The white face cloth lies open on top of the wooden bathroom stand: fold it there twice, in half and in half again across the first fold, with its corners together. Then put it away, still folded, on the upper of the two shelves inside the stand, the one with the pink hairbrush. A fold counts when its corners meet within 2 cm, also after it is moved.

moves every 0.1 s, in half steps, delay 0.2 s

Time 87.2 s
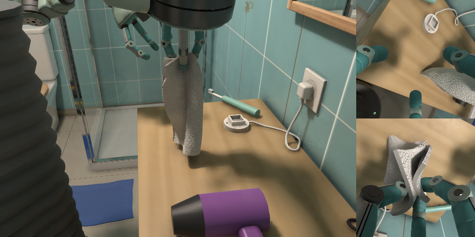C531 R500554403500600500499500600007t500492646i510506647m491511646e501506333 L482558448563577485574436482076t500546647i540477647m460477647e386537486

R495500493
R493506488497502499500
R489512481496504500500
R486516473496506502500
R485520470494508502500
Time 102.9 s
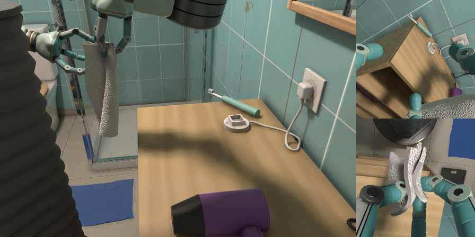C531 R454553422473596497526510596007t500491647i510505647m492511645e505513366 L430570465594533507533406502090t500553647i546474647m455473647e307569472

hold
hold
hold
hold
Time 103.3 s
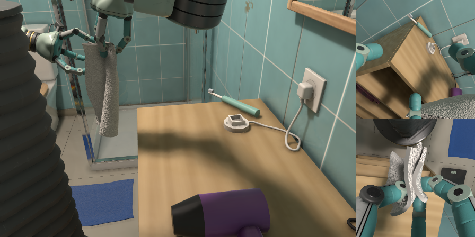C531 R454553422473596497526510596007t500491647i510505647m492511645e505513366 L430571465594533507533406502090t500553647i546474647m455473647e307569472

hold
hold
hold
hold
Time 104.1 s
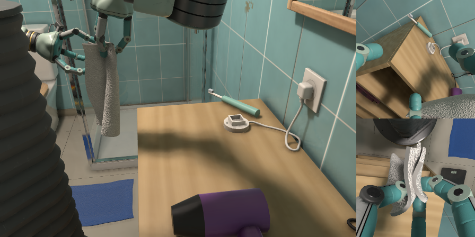C531 R454553422473596497526510596007t500491647i510505647m492511645e505513366 L430571465594533507533406502090t500553647i546474647m455473647e307569472

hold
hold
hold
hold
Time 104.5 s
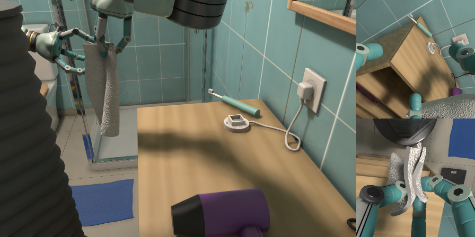C531 R454553422473596497526510596007t500491647i510505647m492511645e505513366 L430571465594533507533406502090t500553647i546474647m455473647e307569472

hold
R498508501497510499500
R500522500493520499500
R501540502490534498500
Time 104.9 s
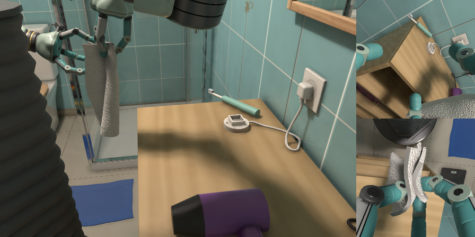C531 R454553422473596497526510596007t500491647i510505647m492511645e505513366 L430571465594533507533406502090t500553647i546474647m455473647e307569472

R503552503488542497500
R503558503487548495500
R506560504487552495500e491534493
R515558504488556492500e490532491
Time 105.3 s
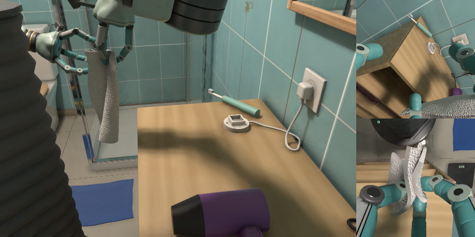C531 R455560423474596497545515588007t500491647i511505647m492511645e504516365 L430571465594533507533406502090t500553647i546474647m455473647e307569472

R527552506488558492500
R543536508489556490500
R559522509489552490500
R568510510490548491500
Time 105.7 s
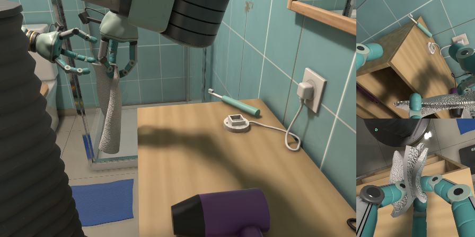C531 R458569424477597498569518570007t500491647i511505647m492512645e503520363 L430570465594533507533406502090t500553647i546474647m455473647e307569472

R574506509492546491500
R574506509493544490500
R576508509493542490500
R576510510494538492500
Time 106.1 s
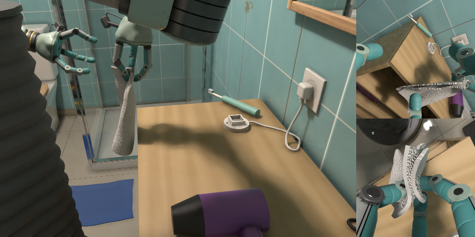C531 R469571426481598498585518550007t500491647i511504647m493512645e503518361 L430571465594533507533406502090t500553647i546474647m455473647e307569472

R578514510494536492500
R576518510495534493500
R576520509495532493500e497510499
R576524509498528494500
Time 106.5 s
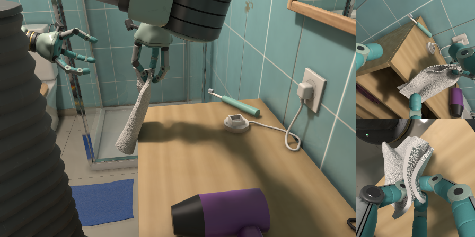C531 R482573427484599498594516531007t500491647i512504647m493512645e504517359 L430571465594533507533406502090t500553647i546474647m455473647e307569472

R574526509498524494500
R574532509499518494500
R571536508499514494500
R569540507499510494500
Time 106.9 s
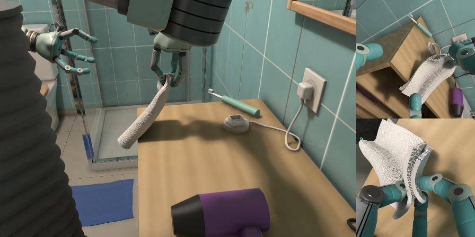C531 R494578429486599498597514518007t500491647i512504647m494512645e503519359 L430571465594533507533406502090t500553647i546474647m455473647e307569472

R567538508499508494500
R560536507500508496500m531473466
R548530505500506496500
R531518502
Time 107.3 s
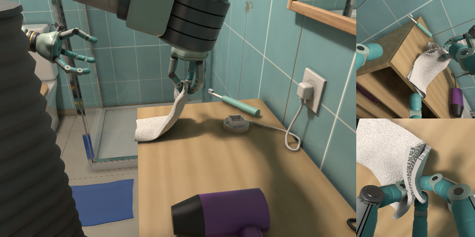C531 R505584430488599499598512513007t500491647i512504647m494512645e502522361 L430571465594533507533406502090t500553647i546474647m455473647e307569472

hold
R504500500
hold
hold
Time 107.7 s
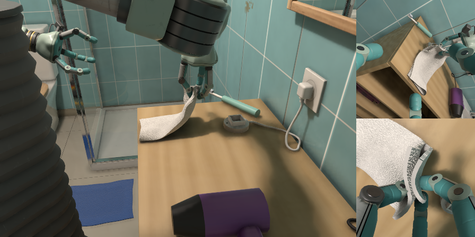C531 R509587431490599499599510511007t500491647i512504647m494513645e502523362 L430570465594533507533406502090t500553647i546474647m455473647e307569472

hold
hold
hold
R496496502
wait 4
Re492520508
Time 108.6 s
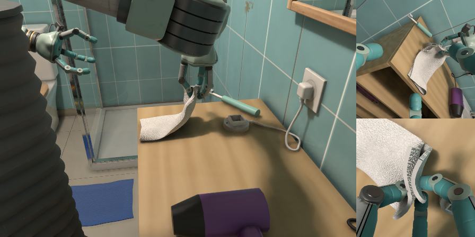C531 R509587431490599499599510511007t500491647i512504647m494513645e502523362 L430571465594533507533406502090t500553647i546474647m455473647e307569472

Re486538508
Re478554510
Re474558511
Re473558514
Re470558517
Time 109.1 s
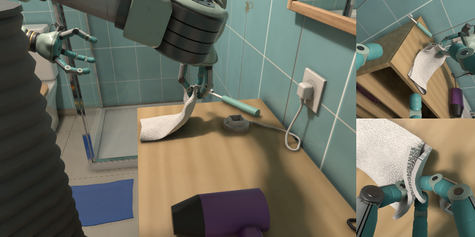C531 R509587431490599499599510511007t500491647i512504647m494513645e499529363 L430571465594533507533406502090t500553647i546474647m455473647e307570472

Re469558520
Re466558523
Re465554526
Re464552529
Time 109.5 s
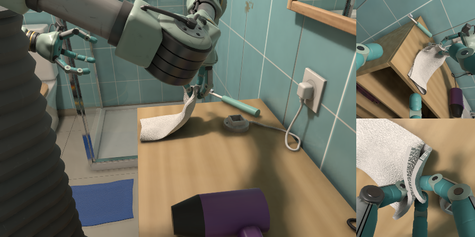C531 R509587431489599499599511511007t500491647i512504647m494512645e495538365 L430571465594533507533406502090t500553647i546474647m455473647e307570472

Re463550531
Re464546533
R495496498498502496500e465544530
R485496496501502487500e465544515
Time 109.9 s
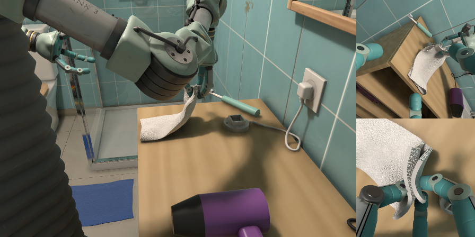C531 R509587431489599499599511511007t500491647i512504647m494512645e489546368 L430570465594533507533406502090t500553647i546474647m455473647e307569472

R471494493501500471500e465544495
R453492488504500455500
R438492483505500441500
R427496482508500433500e453550457
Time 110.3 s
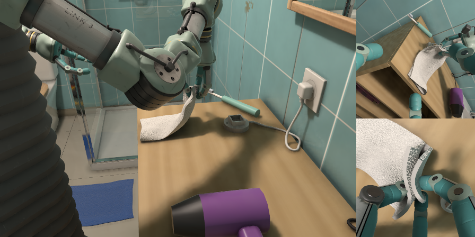C531 R507587431497600499599503511007t500492647i512504647m494513645e484552368 L430571465594533507533406502090t500553647i546474647m455473647e307570472

R420502480507500431500t500533475e443556464
R416510482509500431500e429564472
R417516484508500433500i460479461e420566476
R419522485508500442500e419562479
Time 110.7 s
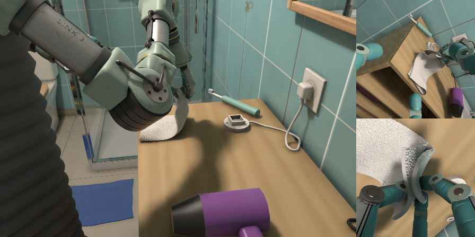C531 R498587428531595503594469511007t500492646i512504647m493513645e476560362 L430570465594533507533405502090t500553647i546474647m455473647e307569472

R425526487507500451500e424552481
R434530487505500461500e437540481
R441532489504500468500e449532483
R450530489504500474500e461524486
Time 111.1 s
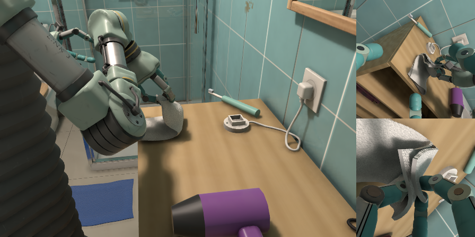C531 R487590426559581506580441509007t500492646i512505647m493513645e464569358 L430570465594533507533405502090t500553647i546474647m455473647e307569472

R459524491502500480500e469518489
R473516494e480512494
R486506497501500493500e490504498
Re497500499
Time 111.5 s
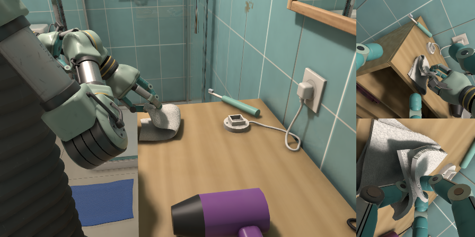C531 R479595425569572507571430508007t500492646i511505647m493513645e459573356 L430571465594533507533406502090t500553647i546474647m455473647e307570472

hold
hold
hold
hold
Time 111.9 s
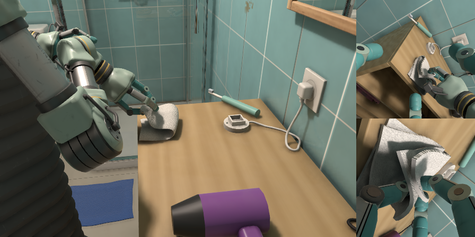C531 R478596425570571508570429508007t500492646i511505647m493513645e458573356 L430571465594533507533405502090t500553647i546474647m455473647e307569472

R499498498
R499502498
R501508497501500497500
R502516499e508498499
R501524502502500495500e506498499
R498526505500500496500e502500504
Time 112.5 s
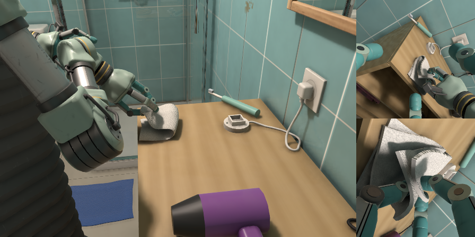C531 R478597424571570508570429508007t500492646i511505647m493513645e459572355 L430571465594533507533406502090t500553647i546474647m455473647e307569472

R498524505500500496500e500500504
R498518505500500496500e500500504
Re499500503
hold
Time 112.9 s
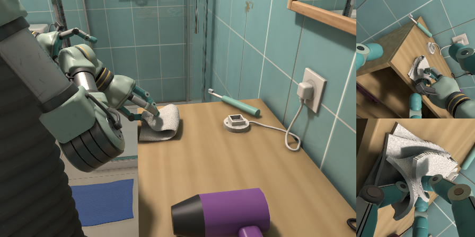C531 R479601425572569508568427508007t500492646i511505647m493513645e459572356 L430570465594533507533405502090t500553647i546474647m455473647e307569472

hold
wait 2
R497488499500502500500
R496478500500504500500e471516508
R494466502500508500500e450526515
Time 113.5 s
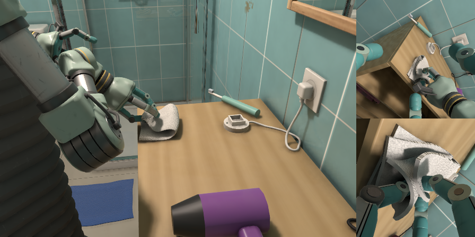C531 R479601426573568508568427508007t500492646i511505647m493513645e459572356 L430571465594533507533405502090t500553647i546474647m455473647e307569472

R493462505500510500500e434532524
R493466509502514499500e428532535
R490476513500516500500e430528544
R493490514500518500500e441522541
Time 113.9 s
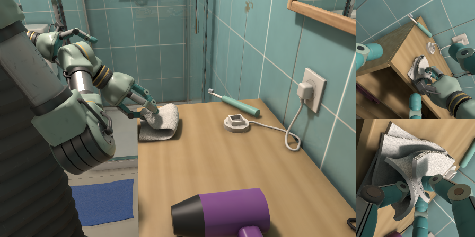C531 R478597426573568505568427505007t500492646i512505647m493513645e450577358 L430571465594533507533406502090t500553647i546474647m455473647e307570472

R494504511499516498500e456514534
R495516504e474508516
R497524497e489504500
R499524492e498500490
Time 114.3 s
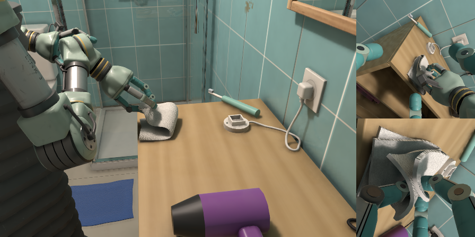C531 R477596429573568498568427499007t500492646i512505647m494513645e442580364 L430570465594533507533405502090t500553647i546474647m455473647e307569472

R502522488e500500485
R502518488e500500485
R502514488e498500486
R500508491
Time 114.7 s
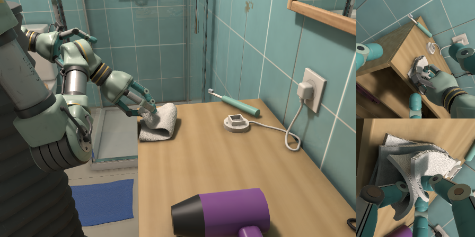C531 R477600428573568498568427498007t500492646i512505647m494513645e441580362 L430570465594533507533405502090t500553647i546474647m455473647e307569472

R499504494
hold
hold
hold
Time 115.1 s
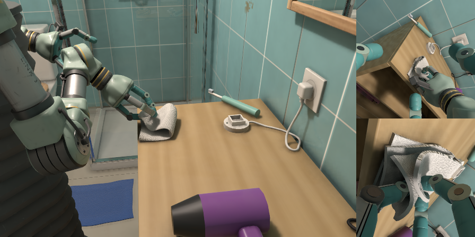C531 R477601427573568498568427498007t500492646i512505647m494513645e441580360 L430570465594533507533405502090t500553647i546474647m455473647e307569472

hold
hold
R501500497
hold
hold
R501498497
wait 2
R501496497t500528479i463481466m528474470
Rt500510491i480491484m512484487
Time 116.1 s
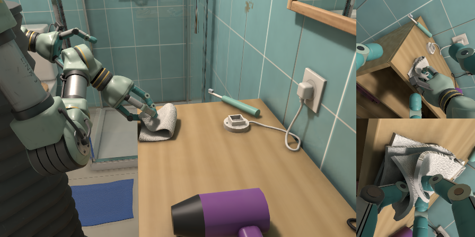C531 R477602426573568498568427498007t500492646i512505647m494513645e441580360 L430571465594533507533405502090t500553647i546474647m455473647e307569472

R501494497t500487499i504504497m490496499
R502494499t500480501i513510500m482502502
R502492499t500480502i515512502m480503503
R502492499i512508502m485505502
R504492498t500497500i504503500m495502500
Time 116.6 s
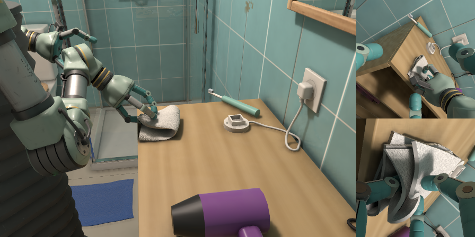C531 R478601426573568498568427498035t500473646i521512646m479513646e441580360 L430571465594533507533405502090t500553647i546474647m455473647e307569472

R502492499t500501500
R502492499m502500500
R502492499
R502492499
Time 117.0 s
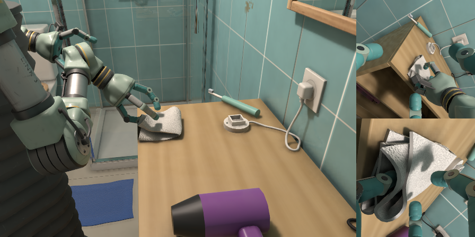C531 R478600426573568498568427498043t500470647i525515646m474515646e441580360 L430571465594533507533405502090t500553647i546474647m455473647e307569472

hold
R502494499
hold
hold
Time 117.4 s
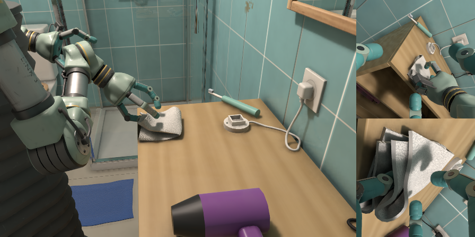C531 R479599426573568498568427498043t500471647i525515646m475515646e441580361 L430571465594533507533405502090t500553647i546474647m455473647e307569472

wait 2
R488496498t500498500i502501500m498501500
R478494499
R462492499t500499500e453512507
R452492499e436514508
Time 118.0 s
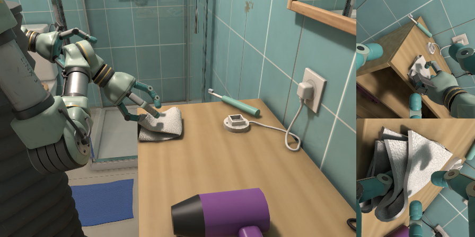C531 R478599427573568498568427498045t500469647i527516646m474515646e440580361 L430571465594533507533405502090t500553647i546474647m455473647e307569472

R443492499501500502500e423516509
R438492498500500504500
R441486499501500506500
R449480498
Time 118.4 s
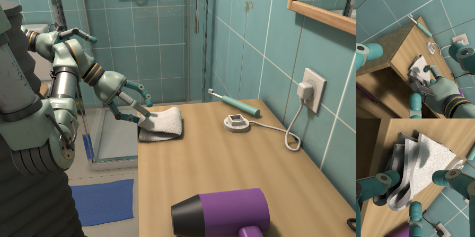C531 R470598427573569498569427498046t500469647i527516646m473516646e430582362 L429571465594533507533405502090t500553647i546474647m455473647e307569472

R461474500
R473474499
hold
R493488499
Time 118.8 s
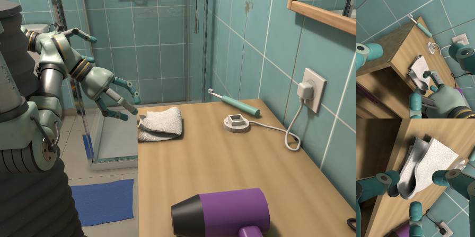C531 R463595427571570498570429498046t500469647i527516646m473516646e422583364 L429570465594533507533405502090t500553647i546474647m455473647e307570472

hold
hold
hold
R515492495491482504500t500493500i506503500m494503500e509500496
R533486495481464506500e526498484
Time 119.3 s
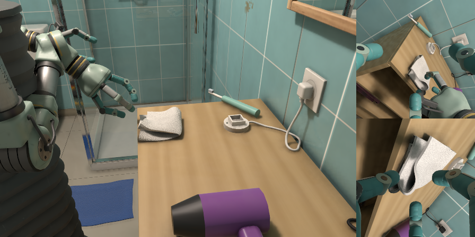C531 R462594427571570498570429498046t500469647i527516646m473516646e420583365 L430571465594533507533405502090t500553647i546474647m455473647e307570472

R557478491466438508500e562494471
R573472488457420506500
R581470491451406504500
R583470495447400503500
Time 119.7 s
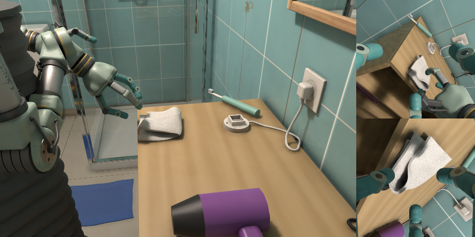C531 R469592426568573506570433526059t500462647i533519646m467519646e427583361 L429570465594533507532405502090t500553647i546474647m455473647e307569472

R571476498441402506500e637460473
R557480501436406508500e609464501
R544484507433408512500e585468520
R539486509433408512500e574468531
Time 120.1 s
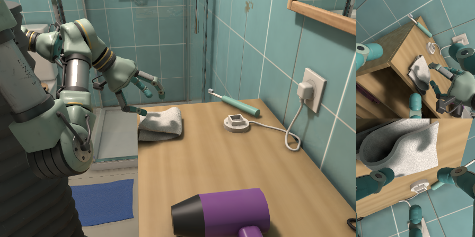C531 R480589426560579517544450575060t500462647i533519646m467519646e448578356 L430571465594533507533406502090t500553647i546474647m455473647e307569472

R534488514437406514500e594454527
R535490515438404514500e632424513
R531494515444402516500e656396502
R527496512446402517500e657378500
